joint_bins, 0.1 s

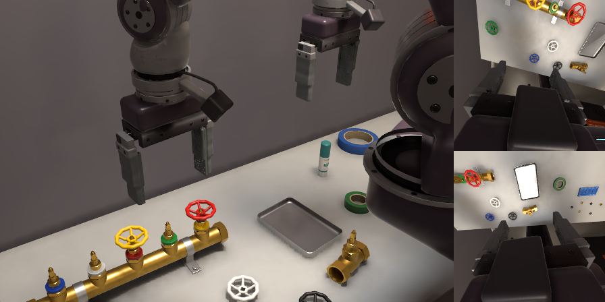R joints -34 17 15 112 0 35 34, 350 4 345, 0 0 -100, 0 -100 0, 94. L joints 30 15 21 120 0 25 -30, 325 341 309, 0 0 -100, 0 -100 0, 94. Torso joints 879. Camera -110 593 647, 67 -54 -51, -63 -78 -1

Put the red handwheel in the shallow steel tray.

128 128 128 128 128 129 128 255 128 128 128 128 128 128 128 255 128
